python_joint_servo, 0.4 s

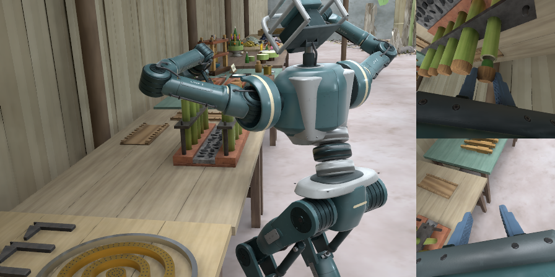R joints 135 73 -96 104 -101 90 -143, 483 -427 1138, 70 -20 -68, -21 -98 6, 50. L joints 129 63 -103 128 -104 79 -112, 463 237 1031, 71 1 -71, -2 100 1, 30. Torso joints 262. Base. Camera -1023 1050 1350, 81 -50 -30, -53 -84 -5
right.servo_j([2.362, 1.281, -1.676, 1.814, -1.771, 1.563, -2.495])
right.gripper.move(0.050)
left.servo_j([2.251, 1.097, -1.789, 2.241, -1.810, 1.373, -1.959])
left.gripper.move(0.030)
torso.move(0.262)
base.move(0.000, 0.000, 0.000)

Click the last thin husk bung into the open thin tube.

right.servo_j([2.360, 1.278, -1.677, 1.811, -1.772, 1.561, -2.494])
left.servo_j([2.180, 1.109, -1.825, 2.273, -1.884, 1.339, -1.922])
left.gripper.move(0.000)
